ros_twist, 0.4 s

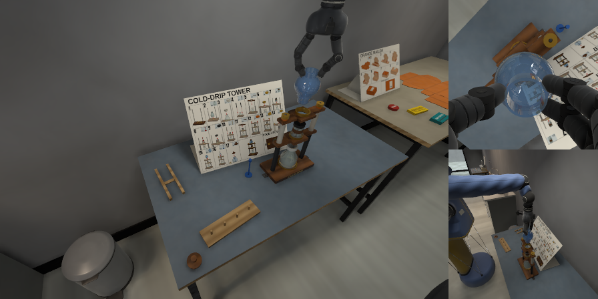R 767 -439 489, -1 1 -100, 46 89 1, 38, tips 0 -30 176, 15 30 178, -15 31 178. Base. Head -10 43. Camera 138 -23 774, 72 -13 -69, -18 -98 0

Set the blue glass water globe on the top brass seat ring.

twist: {linear: {x: 0.008, y: -0.022, z: -0.057}, angular: {x: 0.00, y: 0.00, z: 0.00}}
gripper: {position: 0.023}
thumb: {thumb_x: 0.000, thumb_y: 0.000, thumb_z: 0.000}
index: {index_x: 0.000, index_y: 0.000, index_z: 0.000}
middle: {middle_x: 0.000, middle_y: 0.000, middle_z: 0.000}
cmd_vel: {linear: {x: 0.000, y: 0.000}, angular: {z: 0.000}}
head: {pan: 0.00, tilt: 0.00}
